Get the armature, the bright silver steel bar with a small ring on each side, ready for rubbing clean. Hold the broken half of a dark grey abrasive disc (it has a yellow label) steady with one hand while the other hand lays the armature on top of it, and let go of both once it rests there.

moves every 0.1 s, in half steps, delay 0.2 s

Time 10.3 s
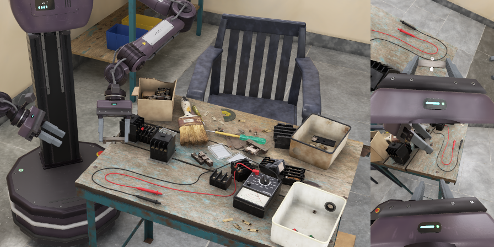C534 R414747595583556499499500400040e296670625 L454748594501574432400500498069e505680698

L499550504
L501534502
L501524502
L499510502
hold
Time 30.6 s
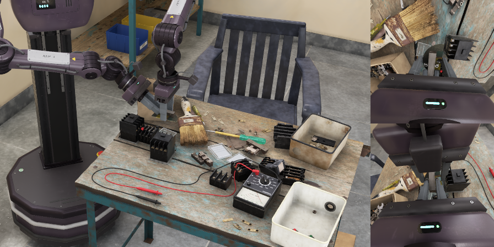C534 R491740633578556471466500406025e363689625 L496743631501600500466500406049e511648699

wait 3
R491492504
R482486505
R475482507
R468478510e476504489
R457474511
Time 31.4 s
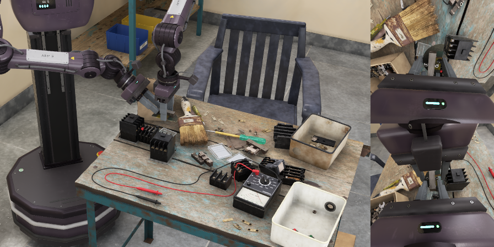C534 R490738634578556472466500406025e362689624 L496743631500600500466500406049e511648699

R445472509 L499496504
R438474507 L509496511500504500500
R434480504 L525498522500512500500
R437484503 L542498535500520500500
R445488503 L556498545500526500500e512492539
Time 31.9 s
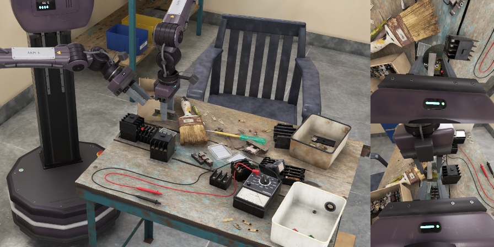C534 R477732636578556472466500406025e351688620 L497743632501600500465500407049e512648700

R454490501 L562496551500530500500
R461490499 L564496552500532500500
R469494499 L566498552500532500500
R479496500 L566498552501532498500
R489498501 L566498552501532498500
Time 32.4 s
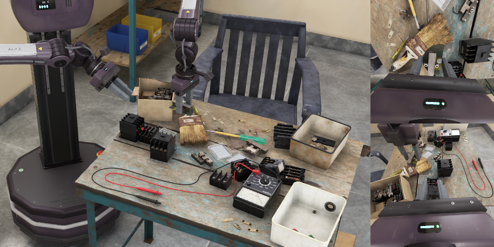C534 R463729636578556472466500406025e338685617 L513743644500600500443500418049e515647713

L566498552500532500500
R498498501 L564496552500532500500
L564496552501530498500
L564496554501530498500
L564498554500532500500
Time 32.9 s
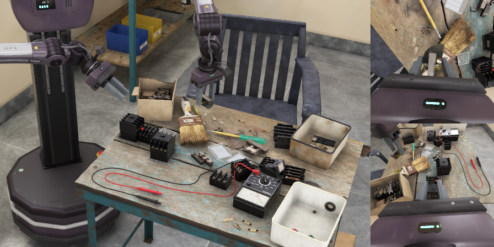C534 R461728636578556471466500406025e336685617 L532743658500600500421500439049e517648726

L562508551500532500500
L559520548500532500500e499500504
L549540539501532498500e502506494
L535556529501532498500e501518482
L518568518500530500500e500524473
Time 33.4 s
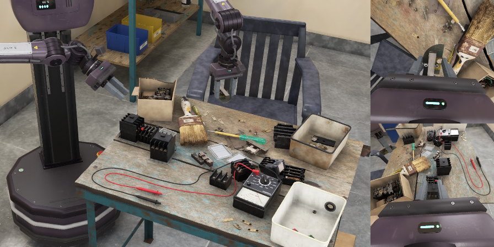C534 R461728636578556471466500406025e336685617 L550745672500600500406500465049e517648732

L507568506498528499500e504530472
L499558502498518499500
L497544503
L498530501501502498500
L498520501
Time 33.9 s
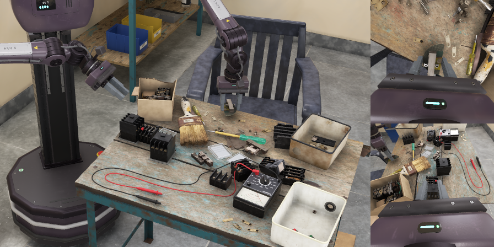C534 R461728636578556471466500406025e335685617 L555763676500600500401500490049e517655728

L496508501500500500500
hold
hold
L498498501500500500515
hold
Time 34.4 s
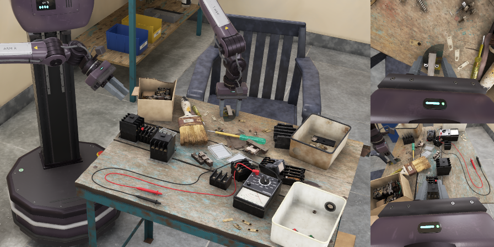C534 R461728636578556471466500406025e335685617 L555768676500600500400500491049e517657725

hold
hold
hold
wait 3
L499486502
L499474502
